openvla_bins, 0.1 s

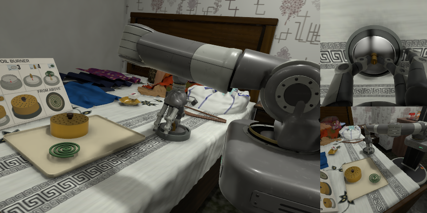R 63 89 1050, -12 95 29, -63 15 -76, 11, tips 0 -17 174, 30 95 176, 0 18 177, -30 95 177. Base. Camera 413, 12 -95 -28

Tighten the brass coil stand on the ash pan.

128 128 128 127 135 131 0 128 128 128 128 128 128 128 128 128 128 128 128 128 128 128
